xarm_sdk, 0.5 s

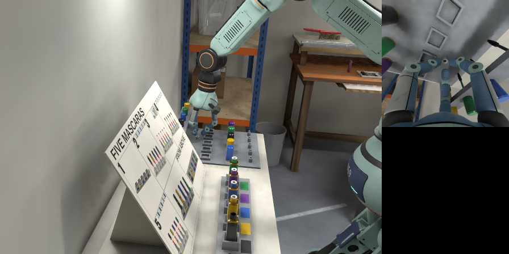R 536 -175 33, 13 0 -99, 99 1 13, 18, tips 0 -18 147, 15 8 147, -14 8 147. Base. Camera 430 977 559, 10 -91 -41, -99 -13 4
arm.set_servo_cartesian([536.5, -174.9, 33.2, 172.6, 0.1, 90.8])
arm.set_gripper_position(109)
arm.move_thumb(0.0, -17.7, 146.7)
arm.move_index(14.9, 8.3, 146.6)
arm.move_middle(-14.4, 8.3, 146.6)
base.move(0.0, 0.0, 0.0)

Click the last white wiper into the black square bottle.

arm.set_servo_cartesian([541.8, -173.7, 18.5, 172.5, 0.1, 90.8])
arm.set_gripper_position(107)
arm.move_thumb(0.0, -15.2, 146.7)
arm.move_index(13.3, 7.6, 146.5)
arm.move_middle(-13.6, 7.9, 146.5)
base.move(-0.1, 0.0, 0.0)
